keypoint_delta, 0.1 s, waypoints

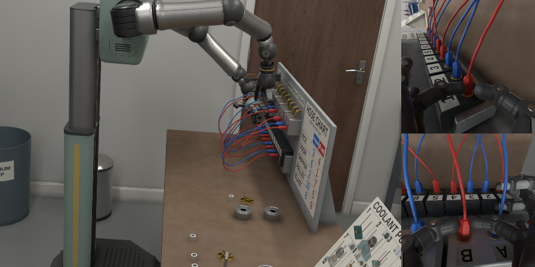R 328 600 2070, 12 98 13, -16 -11 98, 11, tips 0 -19 128, 23 78 145, 0 10 129, -23 77 145. L 326 729 2183, 17 48 -86, -2 88 48, 10, tips 0 17 128, 23 -80 145, 0 -11 131, -23 -78 145. Base. Camera 818, 3 34 94, 100 -9 0

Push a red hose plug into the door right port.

R476487500501501493500500505t500496500i500502499m500505500r500502499 L483489530500507504500492496t500505500i500490494m500493500r500489494 B499500500
